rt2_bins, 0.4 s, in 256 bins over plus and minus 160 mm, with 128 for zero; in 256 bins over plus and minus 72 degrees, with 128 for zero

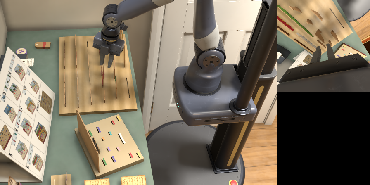R 463 -42 181, 11 5 -99, -88 47 -8, 22. Base. Camera 561 1105 1283, -14 -66 -74, -99 14 6

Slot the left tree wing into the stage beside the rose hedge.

0 110 56 136 125 134 156 204 128 128 128
